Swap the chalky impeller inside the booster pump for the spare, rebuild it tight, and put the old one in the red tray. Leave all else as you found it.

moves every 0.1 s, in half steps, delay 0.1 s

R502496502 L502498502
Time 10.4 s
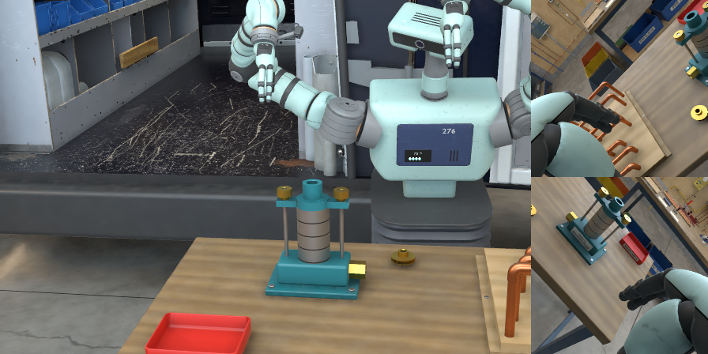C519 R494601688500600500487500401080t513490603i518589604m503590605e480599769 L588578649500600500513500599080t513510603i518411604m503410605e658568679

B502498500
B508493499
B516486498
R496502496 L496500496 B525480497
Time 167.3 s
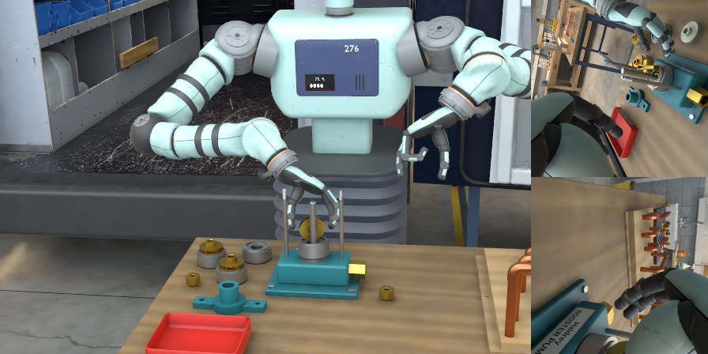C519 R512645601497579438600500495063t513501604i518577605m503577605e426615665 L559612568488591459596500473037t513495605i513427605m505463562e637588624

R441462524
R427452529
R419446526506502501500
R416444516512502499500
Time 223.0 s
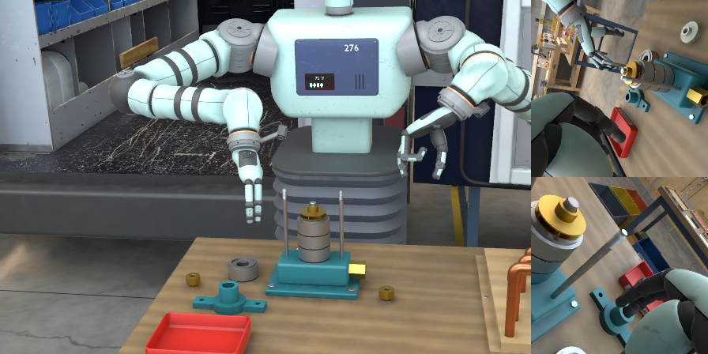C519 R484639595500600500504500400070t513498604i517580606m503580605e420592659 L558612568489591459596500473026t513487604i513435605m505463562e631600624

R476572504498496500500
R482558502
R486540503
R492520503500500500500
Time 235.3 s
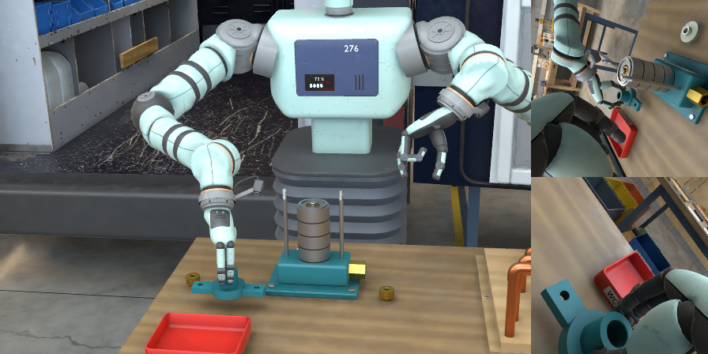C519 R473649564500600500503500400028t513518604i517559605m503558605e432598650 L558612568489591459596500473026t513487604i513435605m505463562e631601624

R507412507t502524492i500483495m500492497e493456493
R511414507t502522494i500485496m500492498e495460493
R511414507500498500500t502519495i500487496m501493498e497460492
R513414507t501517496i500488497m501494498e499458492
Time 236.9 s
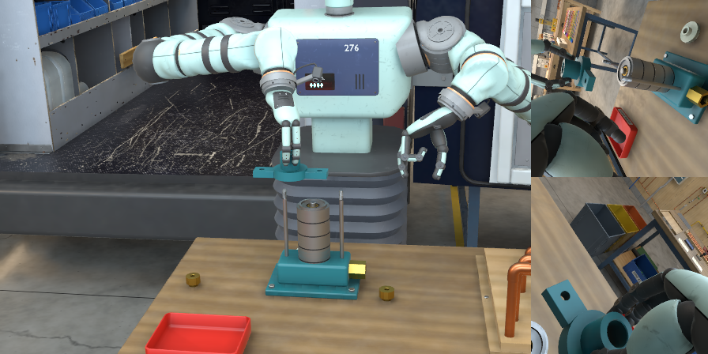C519 R505606580500600500507500400028t513518604i519559605m503558605e438571642 L558612568489591459596500473026t513487604i513435605m505463562e631600624

R544526524t501516496i499489497
R523526514t501514497i499490497m501495498
R507518507t501519496i499487497m501494498
R498508504t502526492i499483495m501491497
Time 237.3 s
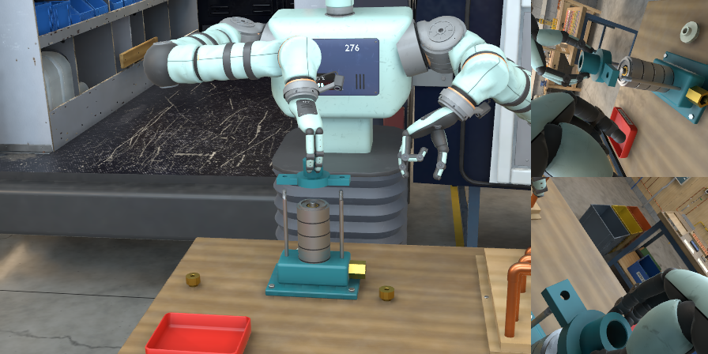C519 R513611584500600500507500400029t513517605i518559605m503558606e443573639 L558612568489591459596500473026t513487604i513435605m505463562e631600624

Rt503530490i499481494m500490497
Ri499480493m500490496
Rt502528490
R500494502t502526491i500482494m501491496
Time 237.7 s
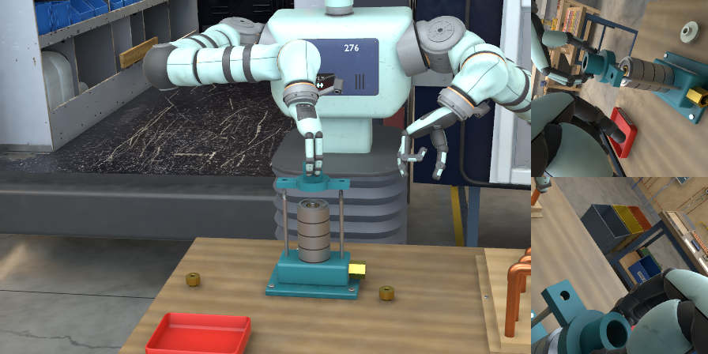C519 R513613584500600500507500400028t513518605i517559606m503557606e443574639 L558612568489591459596500473026t513487604i513435605m505463562e631600624

R498498502t502524493i500483495m501492497
R498502502t502523493i500484495m501493497
R498502502t501522494i499485496
R498502504t501519495i499487496m500494498
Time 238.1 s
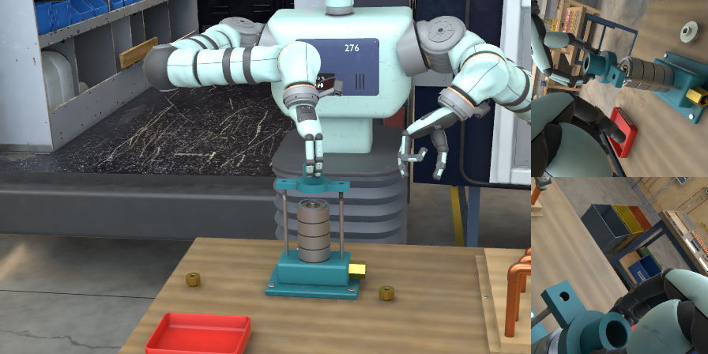C519 R513614583500600500507500400028t513517605i518559606m503557605e443574639 L558612568489591459596500473026t513487604i513435605m505463562e631600624

R500504504t501517496i499488497
R500502504t501516496i499489497m500495498
Rt501520495i499487496m501494498
Rt502523493i499485495m501493497
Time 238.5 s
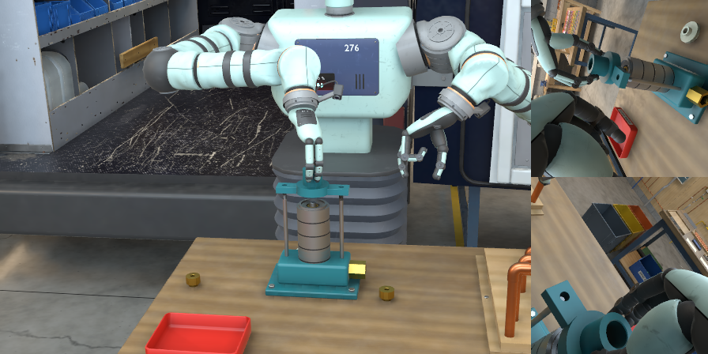C519 R513615584500600500507500400028t513517605i518559606m503558605e443575639 L558612568489591459596500473026t513487604i513435605m505463562e631600624

Rt502527491i499482494m501491497
Rt503530490i499481494m501490497
Ri499480493m501490496
Rt503530489
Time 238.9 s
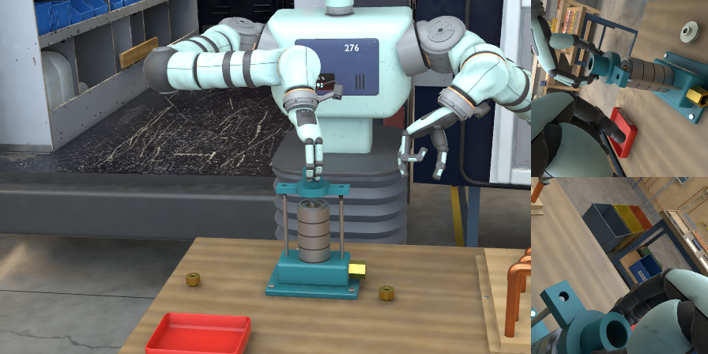C519 R513615584500600500507500400028t513518605i517559605m504557605e443575639 L558612568489591459596500473026t513487604i513435605m505463562e631600624

R498496504t503529490i499481494
Rt502527492i500482495m500491497
Rt502525492i500483495m500492497
Rt502523493i500484495
Rt501519495i498487496m500494498
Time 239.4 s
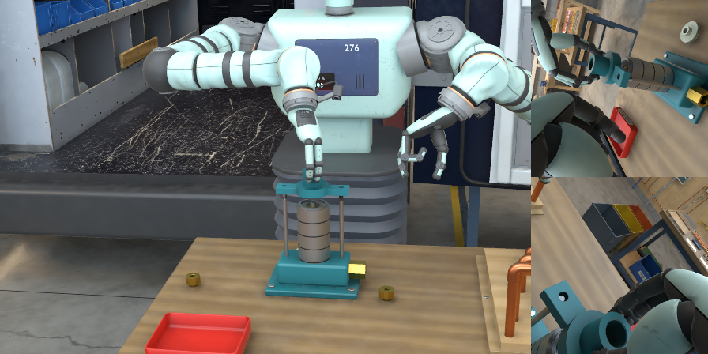C519 R513615584500600500507500400028t513518605i519559606m503558605e443576639 L558612568489591459596500473026t513487604i513435605m505463562e631600624

Rt501516496i498489497m501495498
R500502504500500498500t501514497i498491498
R500514504500502496500t501513497
R498520504t502520495i500487496m500493498
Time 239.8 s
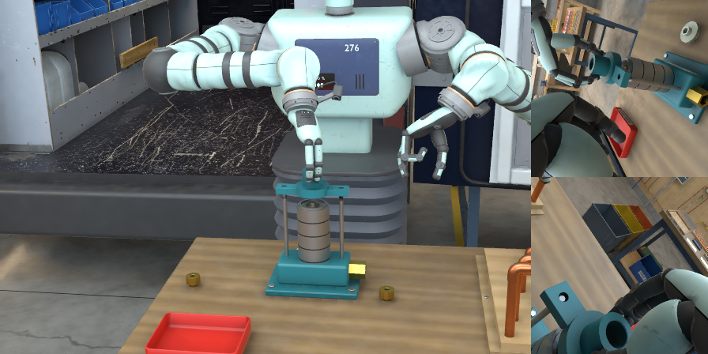C519 R513616584500600500507500400029t513517605i518559606m504558605e443576639 L558612568489591459596500473026t513487604i513435605m505463562e631600624

R498518504t502528491i500482494m500491497
R500512504t503530490i499480493m500490496
R500506504t503531489i499479493m501489496
R500502504m501489496
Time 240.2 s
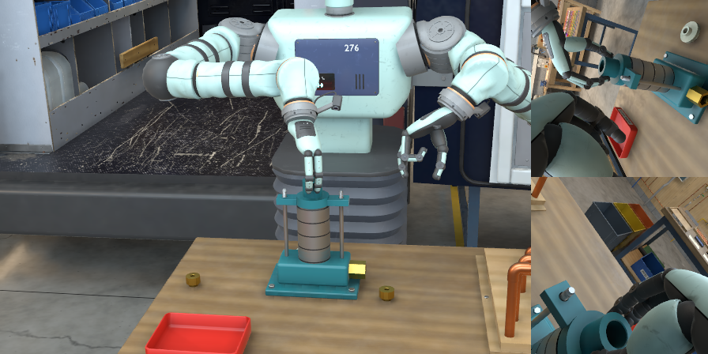C519 R513621584501600500506500400028t513518604i518558605m503557605e442579639 L558612568489591459596500473026t513487604i513435605m505463562e631600624

Ri499480493
Rt503528491i498481494m500490497
Rt502525493i497483495m500491497
Rt502521494i498486496m500492497
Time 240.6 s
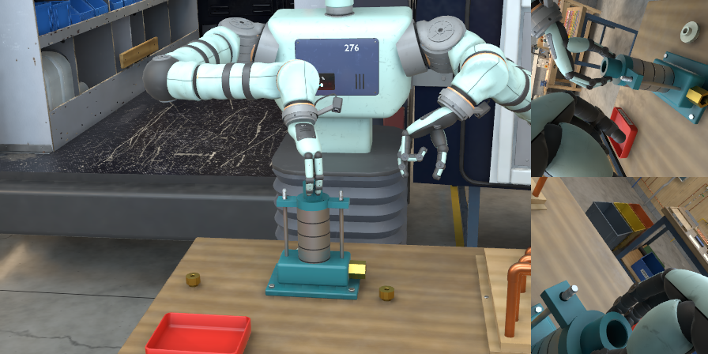C519 R513622584501600500506500400027t513518605i519558605m503557606e442580639 L558612568489591459596500473026t513487604i513435605m505463562e631600624

R498500502t501511498i499493498m501496499
Rt500501500i501500500m501500500
Rt500499500i501501500m500501500
Rt500499500i501501500m500502500
R500498504t500499500i500501500m500502500
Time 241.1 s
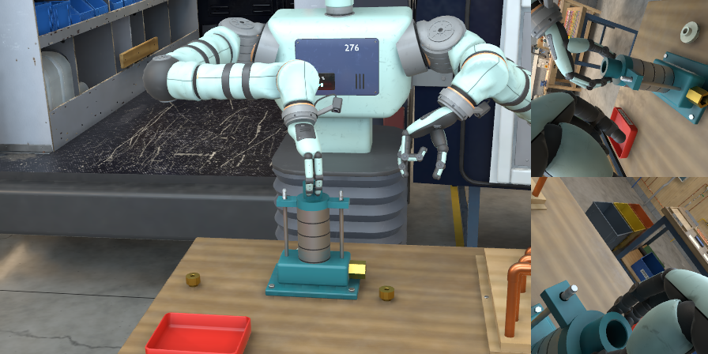C519 R513622584501600500506500400031t513516605i519560606m503558606e442580639 L558612568489591459596500473026t513487604i513435605m505463562e631600624

Rt500498500i500502500m500503500
R500488502t500493500i499508500m500508500
R500474502t500490500i499513500m500513500
R498460504t500486500i499516500m500516500
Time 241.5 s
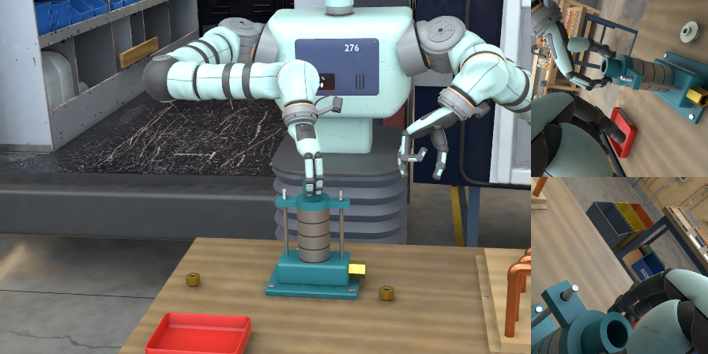C519 R513621584501600500506500400037t513513605i519563606m503562606e442580639 L558612568489591459596500473026t513487604i513435605m505463562e631600624

R498448504t500484500i499517500m500517500
R500456502t500483498i500516498m500518499
R500478502i500510498
hold
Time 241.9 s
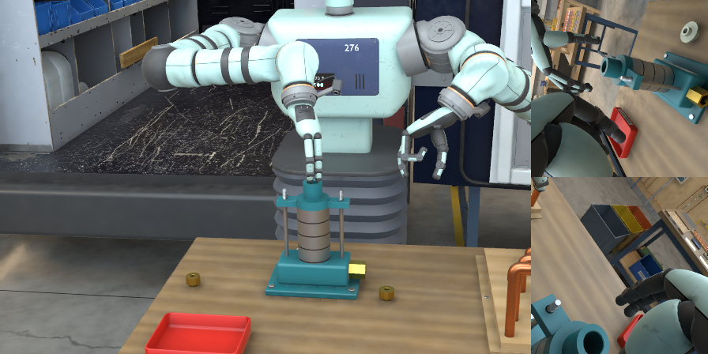C519 R513612584501600500506500400076t512495605i518585606m503583606e443574639 L558612568489591459596500473026t513487604i513435605m505463562e631600624

hold
hold
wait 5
Ri499503499m500494501
Ri497503499m500472496
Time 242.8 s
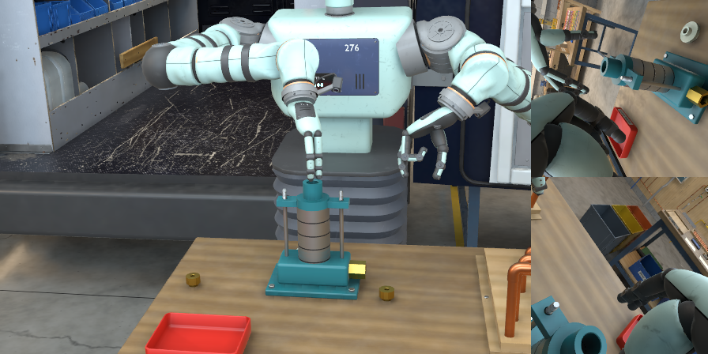C519 R513612584501600500506500400080t512489603i518586605m503590605e443574639 L558612568489591459596500473026t513487604i513435605m505463562e631600624

Ri496503499m501453478
Ri496501499m502456463
Rm503475465
Rm502492479
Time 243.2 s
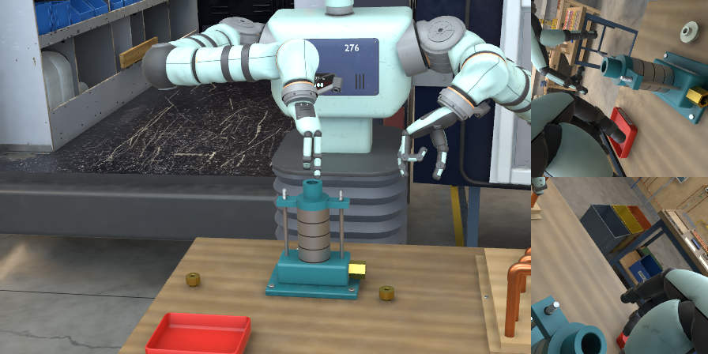C519 R513612584501600500506500400065t512489603i514588604m503545586e443574639 L558612568489591459596500473026t513487604i513435605m505463562e631600624

hold
Rm500499495
hold
hold
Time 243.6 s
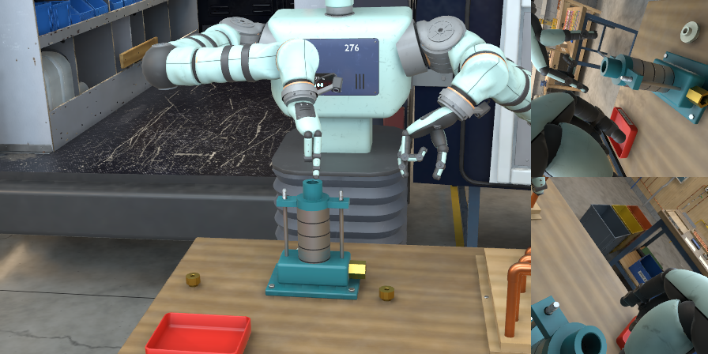C519 R513612584501600500506500400059t512489603i513585605m505537565e443574639 L558612568489591459596500473026t513487604i513435605m505463562e631600624

hold
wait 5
R473500505500490500500t500510501i499495500 L494510501504486502500
R449504507500480500500t500516501i499489500 L488522501508472505500
R429506507500472500500t500516501i500489500 L484526502510468503500
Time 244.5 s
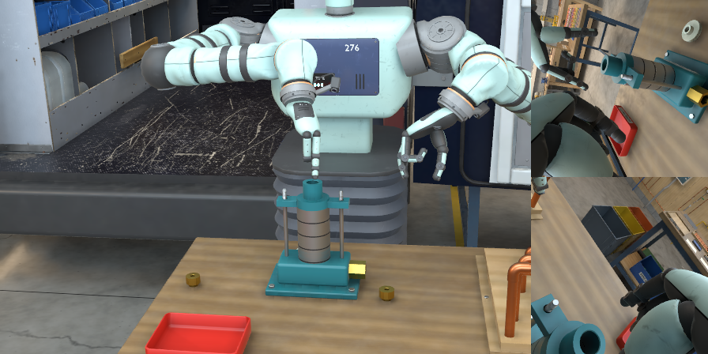C519 R511612584501600500509500400057t513491603i513584605m505537562e440574640 L558613567490591460597501477026t513487604i513435605m505463562e631601624

R417508508500468500500t500513500 L484526500512466503500
R413516510500466500500t500506500i500494499 L486526501510466505500
R417524510500466500500t500505500i500496500 L488526501510468505500
R425534507500466500500t500505500i500495500 L490526501510468505500
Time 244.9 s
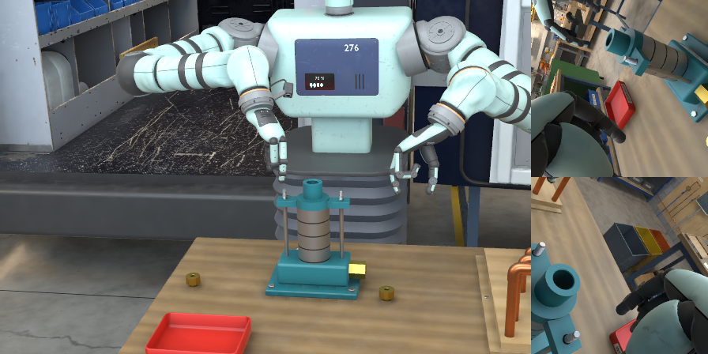C519 R494615585501600500532500405034t513508604i513572605m505536562e426580651 L555620567496594466600505503026t513487604i513435605m505463562e631605625

R431546505500466502500i500495500 L488528501510466505500
R435554506498464502500 L488528499510466505500
R439558506498464500500t501512498i501487498m500500498 L490526499510468505500
R441560506500466502500t500502500i500497500m501500500 L488526501510468505500
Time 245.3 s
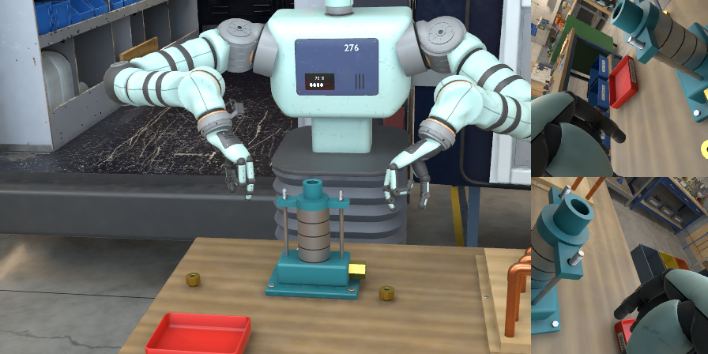C519 R478625586501600500556499417026t513512604i513566605m505536562e417587662 L553627567501596473595508529026t513487604i513435605m505463562e630608626

R441560506500466502500t500499500i500502500m500500501 L488528499510466505500
R441560506500466502500m500500501 L490528499512466505500
R443560506500468502500 L490526499510468505500e478522500
R449564505500480502500 L490526499510468503500e476524502
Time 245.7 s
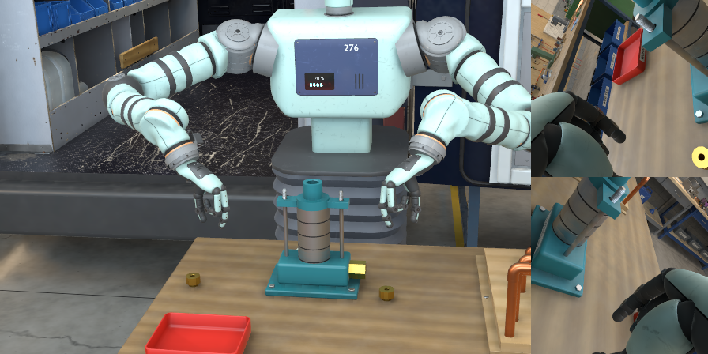C519 R462641587501600501578500437024t513514604i513565605m505536562e415597668 L550634567503598483583507556026t513487604i513435605m505463562e626613627

R457566504 L490526501510466503500
R472560503 L490528501510466505500
R485548505 L490528499510468505500
R498524504 L492528499510468505500
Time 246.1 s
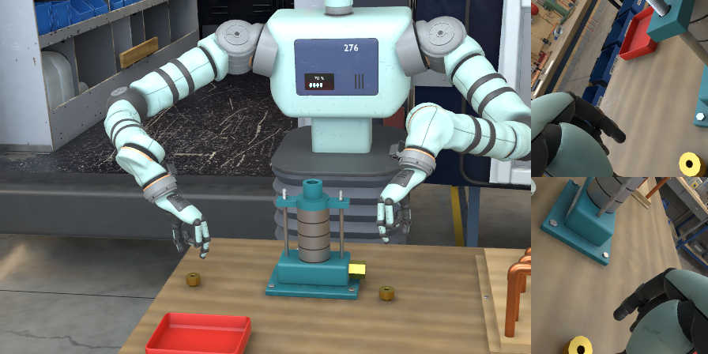C519 R454654587500600501581500442025t513514604i513565605m505536562e417602669 L547640566503599490568505573026t513487604i513435605m505463562e622616627

R502504502 L492530499510468505500
L492536501510472503500
L490544501506478503500
L492548501502488502500
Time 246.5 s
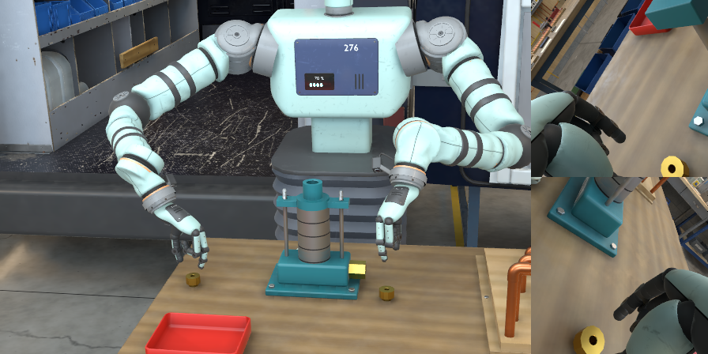C519 R454658588500600501581500442025t513514604i513565605m505536562e417604669 L545650566501600500547500589026t513487604i513435605m505463562e615622628

L496546502
L500526502
hold
L502498502
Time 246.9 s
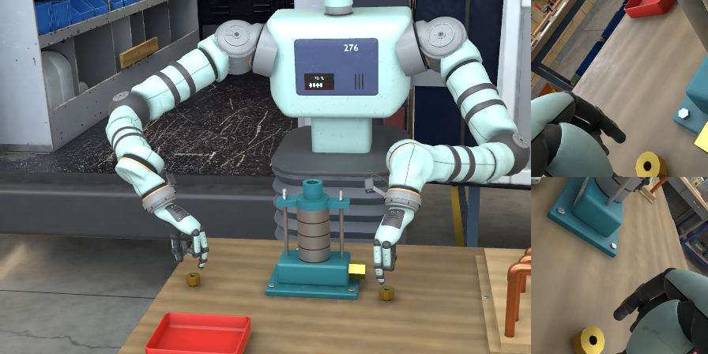C519 R454658588500600500581500441025t513514604i513565605m505536562e417604669 L544658566500600500544500590026t513487604i513435605m505463562e614624630

hold
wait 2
R502496500 L502496500
L502494500
R504496500
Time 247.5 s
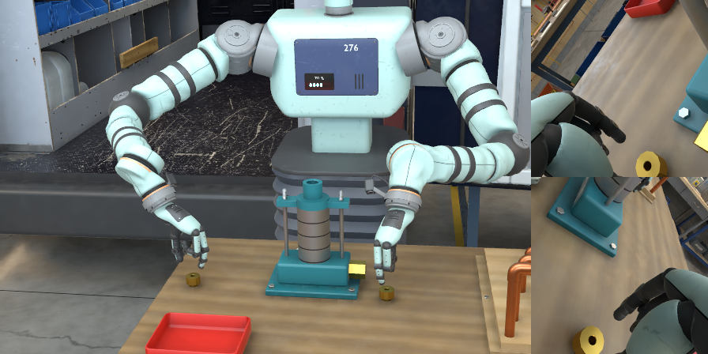C519 R454658588500600500581500441025t513514604i513565605m505536562e417604669 L544658566500600500544500590026t513487604i513435605m505463562e614624630

L502496502
hold
hold
R502514502 L502514502
R504532500 L502532500
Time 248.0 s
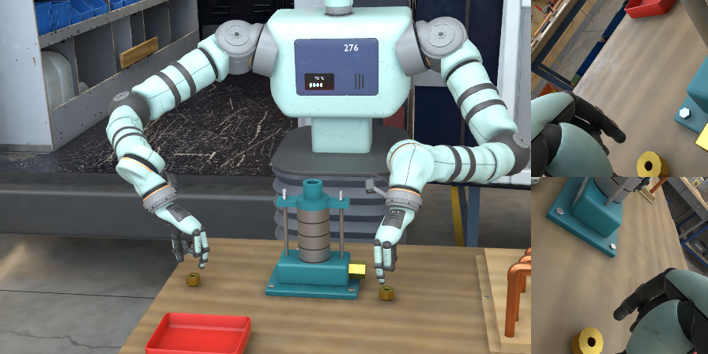C519 R454658587500600500581500441025t513514604i513565605m505536562e417604669 L544658566500600500544500590026t513487604i513435605m505463562e614624630

R504536500 L502538500
R502530502 L502532502
R502516502 L502518502
hold
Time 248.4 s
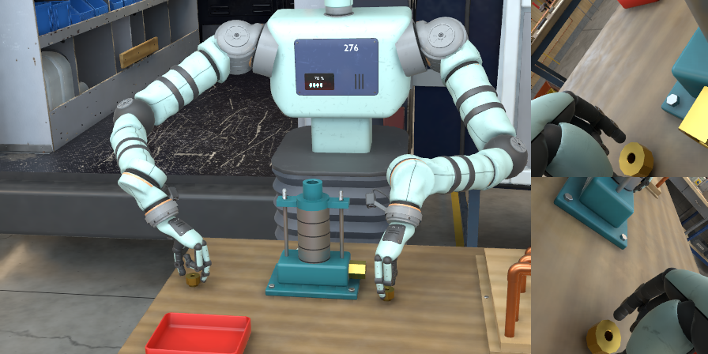C519 R455666587500600501581500442025t513514604i513565605m505536562e420609669 L544666566500600500544500590026t513487604i513435605m505463562e613627632

hold
hold
Rt500505500i500495500 Lt500494500i500505500
Rt500511500i500489500 Lt500488500i500511500
Rt500512500i500489500 Lt500488500i500511500
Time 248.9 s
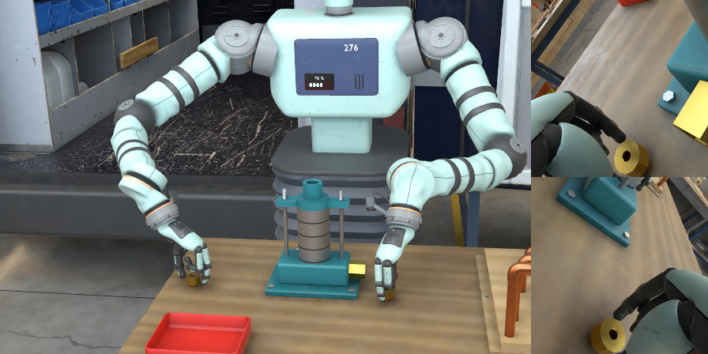C519 R454666587500600500581500442024t513514604i513565605m505536562e420609669 L544666566500600500544500590024t513487604i513435605m505463562e613627632

Rt500501500i500499500 Lt500498500i500502500
Rt501506498i501494498m500500499 Lt501493498i501506498m500500499
Rt501514496i502486496m500500497 Lt502486496i502514496m500500497
Rt502519494i503482494 Lt502481494i502519494
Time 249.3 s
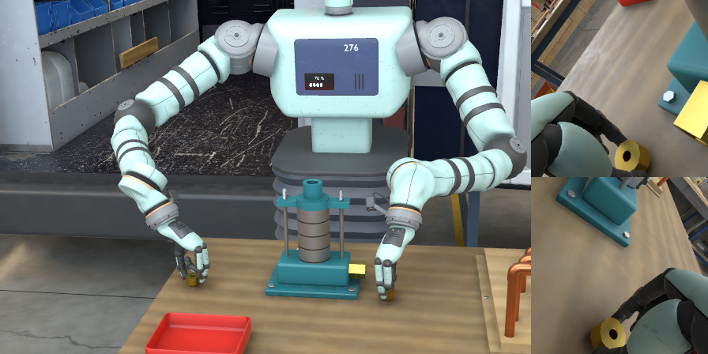C519 R454666587500600500581500442013t513521604i513558605m505536562e420609669 L544666566500600500544500590013t513479604i513443605m505463562e613627632

Rm500500497 Lm500500497
R502494502t502519494i502482494m500500497 L502494502t501481494i502519494m500500497
R502482502t502518495 L502482502
R502464502m500500497 L500464502500498500500m500500497
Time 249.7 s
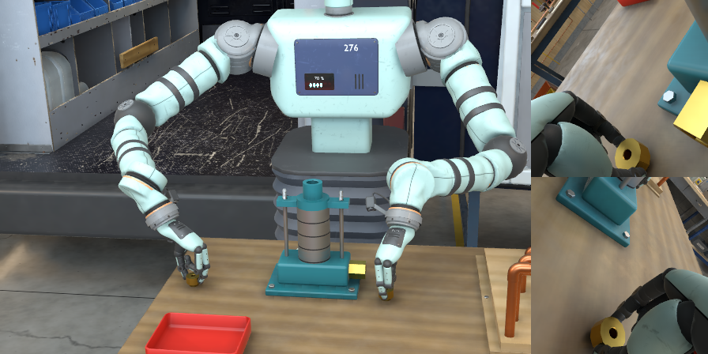C519 R455666587500600501581500441011t513522604i513557605m505537558e419608669 L544666565500600500544500590011t513477604i512444605m505463558e614627631

R504442502498492500500 L500442502500492500500
R508424501500484500500 L500426504500484500500
R516418502500476500500m500500498 L495418506500476500500m500500498
R530420501500468498500 L491416507500470500500
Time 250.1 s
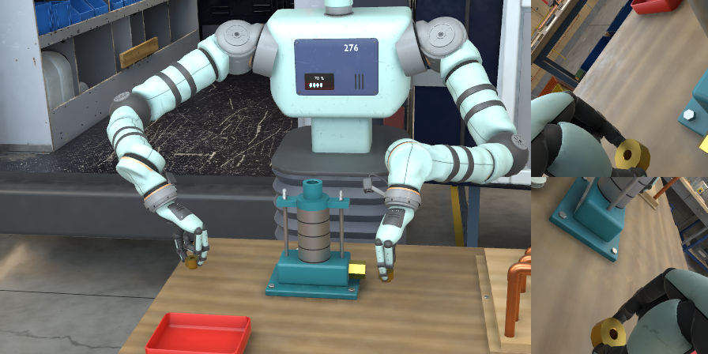C519 R455655587500600500584500446011t513522604i512556605m505537556e418603668 L544655566500600500538500593011t513478604i512444605m505463556e613624629

R540426498500464500500 L487416509500468500500
R551430497500464500500m500501498 L483418512500466500500m500499498
R556432500502464500500 L481418514500466500500
R556434500502464500500 L481418514500468498500
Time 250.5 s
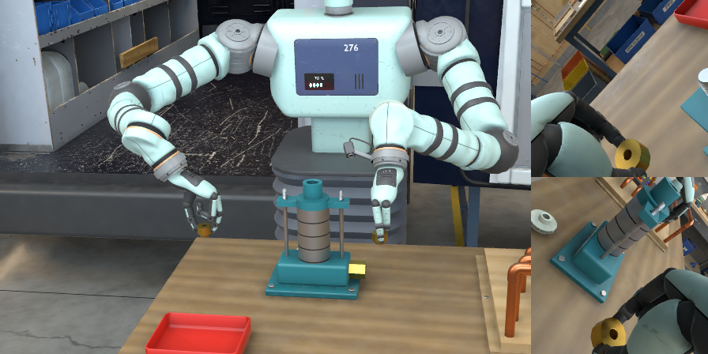C519 R463639587500600500595500470012t513522604i512556605m505537554e420596661 L541637567500600500514500599011t513478604i512444605m506463554e605621624

R556434500500464500500 L478418516500468498500e434472475
R556436500500464500500 L476420520502466500500e430470479
R556436500500466498500 L469426527500466500500e449444469
R559436498500466498500 L460436536498470500500e495384445
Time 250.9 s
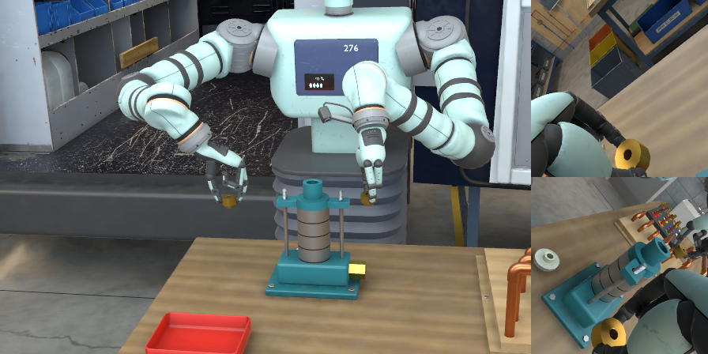C519 R477623586500600500600500501012t513522604i512556605m505538553e429588649 L535618571499600501486499599012t513478604i512444605m506462552e589612617

R564442500500464500500 L459462548500478500500e515366447
R572452503500466500500 L467494553502484500500e503396470
R576474503500478500500 L480518538502492500500e495454489
R572496505500490500500 L492530517e498500500
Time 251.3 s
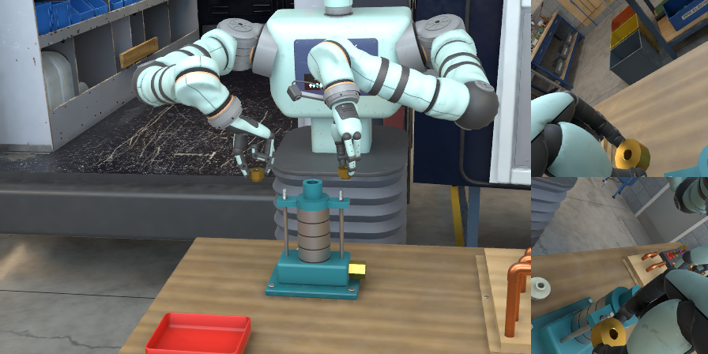C519 R490613586500600501597500525012t513522604i512556605m505538553e438582642 L527612579500600499472501596012t513478604i512444605m506462552e591591610

R546520504500496500500 L497520506
R518532502 L500504502
R504522502 L500498504
hold
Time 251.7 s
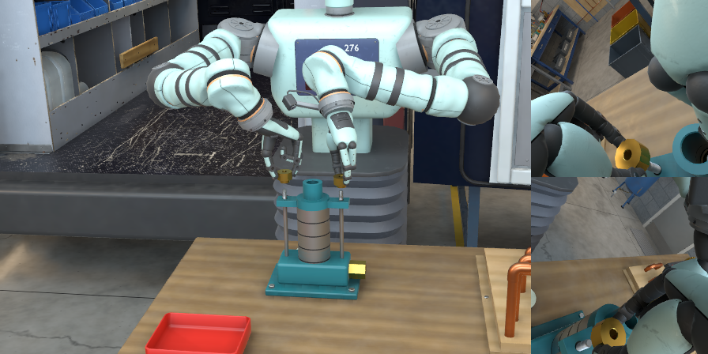C519 R500616586500600501596500530012t513522604i512556605m505538553e444584639 L526617581500600500471500596012t513478604i512444605m506462552e591591610

hold
hold
hold
hold
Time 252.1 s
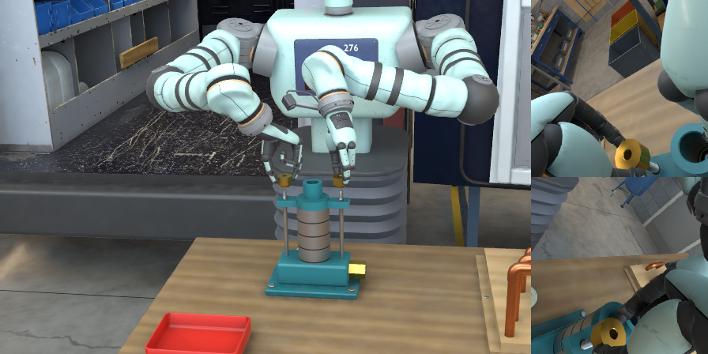C519 R500617586500600501596500529012t513522604i512556605m505538553e444585639 L526617581500600500471500596012t513478604i512444605m506462552e591591610

R500500504 L502500504
R500504504 L502504504e500500500
R500504504 L502506504e502496498
R500506504 L502504504e498498500
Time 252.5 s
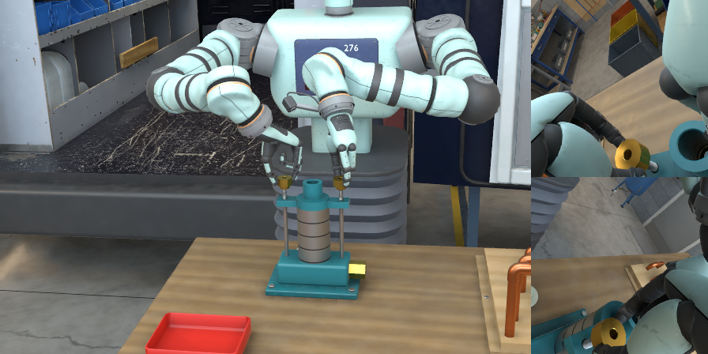C519 R500618586500600501596500529012t513522604i512556605m505538553e444585639 L526618582500600500471500596012t513478604i512444605m506462552e592590610

R500506504 L502504502e500498500
R502504502 L502504502e500496500
hold
R502498504
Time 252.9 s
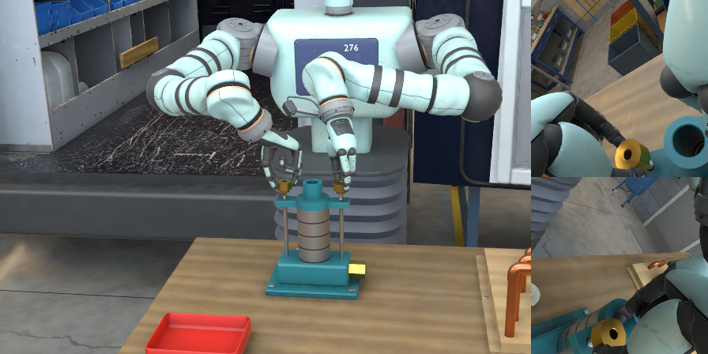C519 R500620586500600501596500529012t513522604i512556605m505538553e444587639 L526620582500600500471500596012t513478604i512444605m506462552e592589610

hold
hold
hold
Lt500481494
R502498502 L500500504
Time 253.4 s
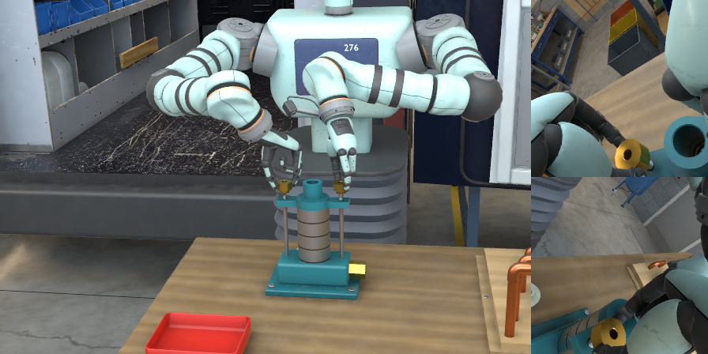C519 R500620586500600501596500529012t513522604i512556605m505538553e444587639 L526620582500600500471500596012t513478604i512444605m506462552e593589610

R502504502 L500504504e498500500
R500508502 L502506502e500496498
R500508502 L502506502e502500500
R502504502 L502504502
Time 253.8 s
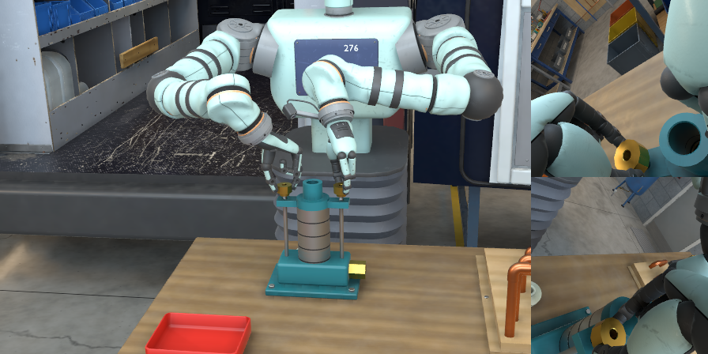C519 R500622586500600501596499529012t513522604i512556605m505538553e444588640 L526622582500600500471500596012t511477604i512444605m506462552e593588609

hold
Rt501519494
hold
hold
Rt501518494i503483495 Lt503482495i503518494e500492498
